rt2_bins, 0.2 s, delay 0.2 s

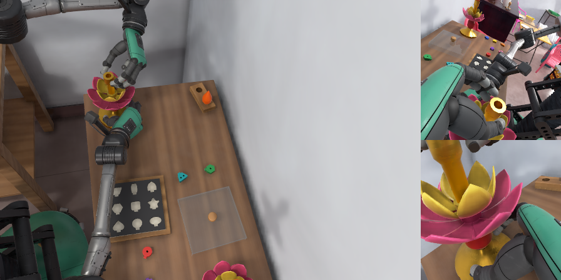R 471 273 831, -20 73 -66, 93 35 11, 57, tips 20 10 125, 24 81 125, 8 82 124, -10 41 61, -21 40 55. L 473 286 984, -79 -29 -53, -35 94 0, 35, tips 15 -21 124, 24 -71 125, 6 -71 125, -10 -41 62, -21 -40 56. Base. Camera 413 -317 1741, 28 40 -87, 92 -37 13

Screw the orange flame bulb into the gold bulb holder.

0 128 128 128 128 128 128 146 128 129 127 128 127 128 128 128 128 127 129 126 128 129 126 147 124 142 142 118 149 145 128 131 128 128 125 128 128 125 128 128 128 129 128 128 128 128 128 128
